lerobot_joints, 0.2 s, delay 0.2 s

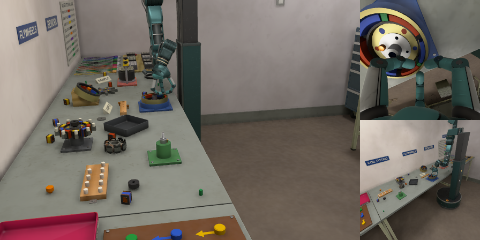R joints -96 11 107 -31 -101 -126, 86 371 836, -9 -5 -99, -86 -50 10, 23, tips 0 -20 137, 17 10 136, -17 10 137. Torso joints 671. Base. Camera 301 2089 1321, -16 -93 -34, -98 18 -2
{"j1.pos": -95.6, "j2.pos": 11.4, "j3.pos": 107.2, "j4.pos": -31.1, "j5.pos": -101.0, "j6.pos": -125.6, "grip.pos": 16, "thumb_x.pos": 0.0, "thumb_y.pos": -20.3, "thumb_z.pos": 136.6, "index_x.pos": 16.7, "index_y.pos": 9.6, "index_z.pos": 136.3, "middle_x.pos": -17.1, "middle_y.pos": 9.9, "middle_z.pos": 136.7, "t1.pos": 671.4, "forward.pos": 0.0, "left.pos": 0.0, "turn_left.pos": 0.0}

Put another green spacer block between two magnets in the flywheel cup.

{"j1.pos": -94.8, "j2.pos": 12.0, "j3.pos": 107.7, "j4.pos": -31.1, "j5.pos": -101.8, "j6.pos": -126.4, "grip.pos": 15, "thumb_x.pos": 0.0, "thumb_y.pos": -19.4, "thumb_z.pos": 136.6, "index_x.pos": 16.7, "index_y.pos": 10.3, "index_z.pos": 136.5, "middle_x.pos": -16.8, "middle_y.pos": 9.7, "middle_z.pos": 136.8, "t1.pos": 671.4, "forward.pos": 0.0, "left.pos": 0.0, "turn_left.pos": 0.0}
